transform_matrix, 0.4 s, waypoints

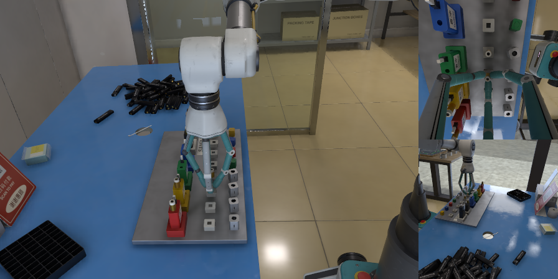R 481 11 41, 0 0 -100, -93 36 0, 11, tips 0 -13 199, 9 5 200, -10 6 199. Base. Camera 338 584 538, 20 -82 -54, -98 -20 -6
matrix: -0.358 -0.934 0.001 0.481 -0.934 0.358 0.001 0.011 -0.001 -0.001 -1.000 0.041; gripper: 0.011; thumb: 0.000 -0.013 0.199; index: 0.009 0.005 0.200; middle: -0.010 0.006 0.199
base: 0.000 0.000 0.000

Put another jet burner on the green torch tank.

matrix: -0.356 -0.935 0.002 0.481 -0.935 0.356 0.000 0.011 -0.001 -0.002 -1.000 0.042; gripper: 0.000; thumb: 0.000 -0.006 0.198; index: -0.001 -0.001 0.196; middle: -0.001 0.001 0.196
